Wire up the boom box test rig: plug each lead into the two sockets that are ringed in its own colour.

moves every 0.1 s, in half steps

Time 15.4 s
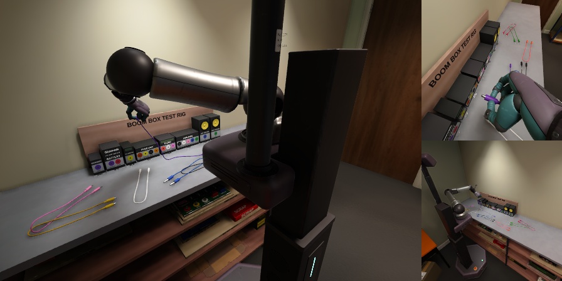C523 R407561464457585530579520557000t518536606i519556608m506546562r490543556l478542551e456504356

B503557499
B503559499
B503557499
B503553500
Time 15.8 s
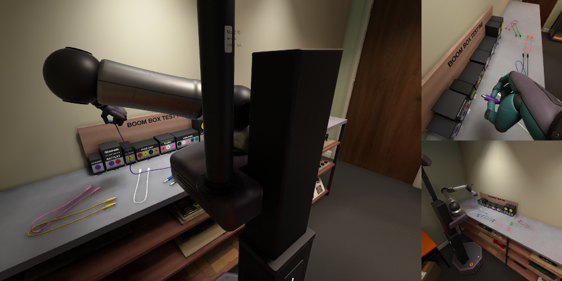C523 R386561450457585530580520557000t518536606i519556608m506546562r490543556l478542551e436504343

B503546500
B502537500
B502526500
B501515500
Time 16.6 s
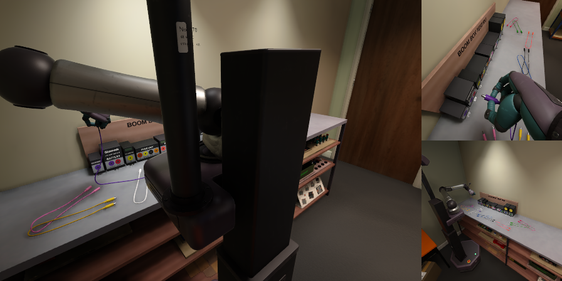C523 R375561443457585530580520557000t518536606i519556608m506546562r490543556l478542551e421504334

hold
hold
hold
hold
R501520498496500501500
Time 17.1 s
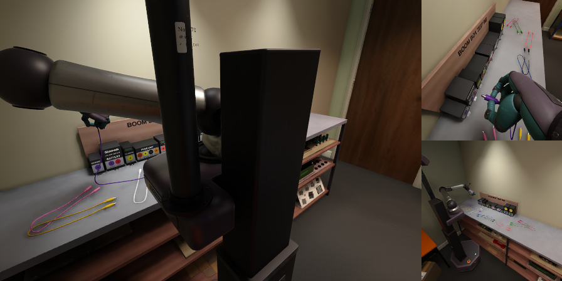C523 R374561443457585530580520557000t518536606i519556608m506546562r490543556l478542551e421504333

R497546497493498504500
R490584497486498507500
R488614497481496509500
R485632496477496510500e481526540
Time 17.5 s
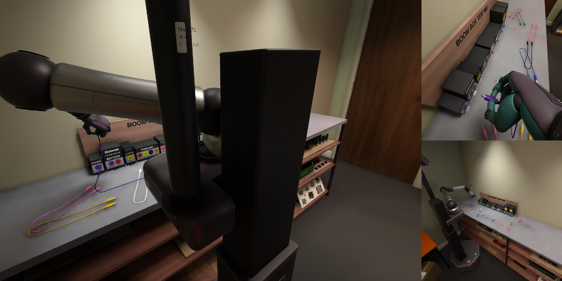C523 R372573442454586524578526556000t518536606i519556608m506546562r490543556l478542551e419506337

R485640494474496512500t502515492i503486491e479532548
R483640493474494512500t503517490i504483489e477538554
R483640493476494512500t503520488i504481487
R479632501478494511500t503523485i505479484
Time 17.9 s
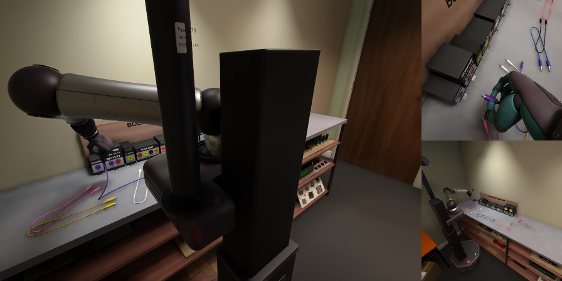C523 R369597441448585510575539554000t518536606i519556608m506546562r490543556l478542551e416512345

R476620506483496510500t504525483i506477482
R471600517488498507500t504527480i506475479
R465582524
R468560525
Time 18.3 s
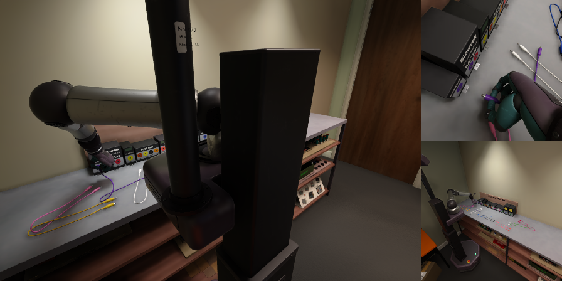C523 R363615443445583503572546552000t518537606i519556608m506546562r490543556l478542551e413520356

R476542520
R486520513
R497508505t504523484i506477482r499501499
Rt503519488i505480486m500500498r499501498l499500499
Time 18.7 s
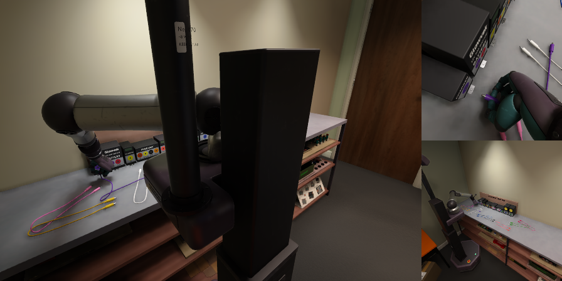C523 R360621446444583502572547552000t518537606i519556608m506546562r490543556l478542551e412526361

Rt502515491i503484489
Rt502512493i503487492m500500499l500500499
Rm500500501l501500500
hold
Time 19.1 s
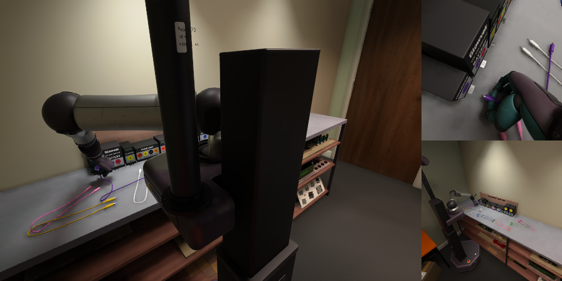C523 R360621445444583502572547552000t518536606i519556608m506546561r489544554l477543550e412526361

Rr500500501
R499496504
R492496514498498499500e500514516
R487496525
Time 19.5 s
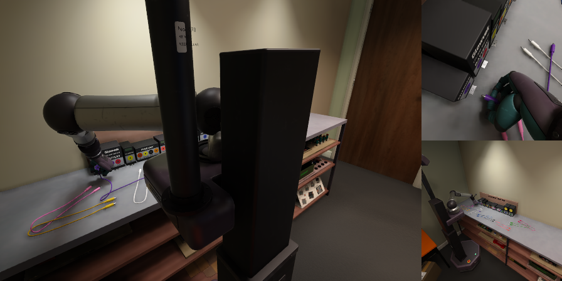C523 R359621447445583502572547552000t518536606i519556608m506546562r490544555l478543550e412526361

R483496533498498499500
R483496533498498499500
hold
hold
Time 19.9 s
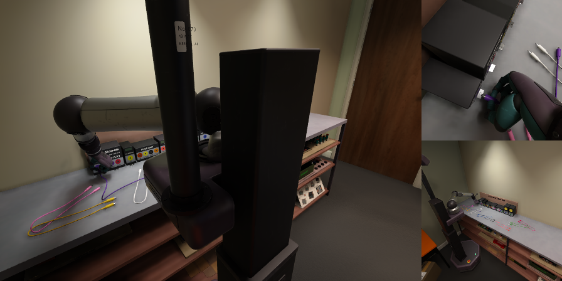C523 R356621451445584500571547552000t518536606i519556608m506546562r490544555l478543550e412529368

hold
R502498501
hold
hold
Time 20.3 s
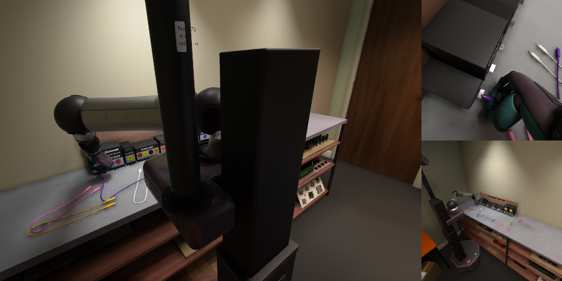C523 R356621452445583500571547552000t518536606i519556608m506546562r490544555l478543550e412529368

R501498502498500499500
R499498504497500497500
R498498508
R498498508
